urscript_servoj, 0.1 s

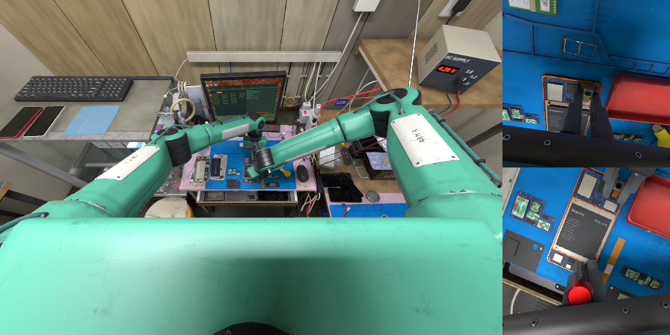R joints 79 18 -124 103 -130 50 -107, 489 -24 55, 22 15 -96, 54 -84 -1, 6. L joints 61 1 -89 48 81 -81 -134, 602 -19 27, -28 -1 -96, -2 -100 2, 11. Torso joints 742. Base. Head 0 60. Camera 122 -1 765, 50 0 -87, 0 -100 0
servoj([1.3779, 0.3193, -2.1724, 1.7968, -2.2656, 0.8787, -1.8746]) # right
rq_move(241) # right
servoj([1.0637, 0.0207, -1.5576, 0.8320, 1.4073, -1.4181, -2.3424]) # left
rq_move(229) # left
set_torso([0.742])
set_base([0.000, 0.000, 0.0000])
set_head([-0.0010, 1.0491])

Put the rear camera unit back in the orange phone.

servoj([1.3750, 0.3172, -2.1745, 1.7910, -2.2620, 0.8771, -1.8777]) # right
rq_move(255) # right
servoj([1.0467, 0.0055, -1.5171, 0.7478, 1.4605, -1.4305, -2.4237]) # left
rq_move(238) # left
set_base([0.000, 0.000, -0.0003])
